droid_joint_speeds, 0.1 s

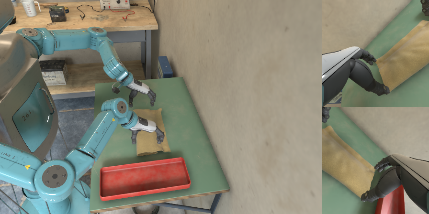R joints 75 16 -77 92 37 -80 62, 546 -4 63, 0 0 -100, 98 19 0, 82, tips 15 -2 124, 21 95 125, 4 96 125. L joints 76 49 -80 118 39 -84 81, 505 212 63, 1 0 -100, -98 -20 -1, 82, tips 15 2 124, 21 -95 125, 4 -95 125. Torso joints 332. Base. Camera 606 -606 788, -1 74 -67, 100 4 3

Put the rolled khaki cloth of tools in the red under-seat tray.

[0.01, -0.22, -0.07, -0.03, -0.04, -0.09, 0.11, 0.14, 0.000, 0.000, 0.000, 0.000, 0.000, 0.000, 0.000, 0.000, 0.000, -0.09, 0.37, 0.02, 0.28, -0.03, 0.07, 0.04, 0.15, 0.000, 0.000, 0.000, 0.000, 0.000, 0.000, 0.000, 0.000, 0.000, 0.000, 0.052, -0.048, -0.08]
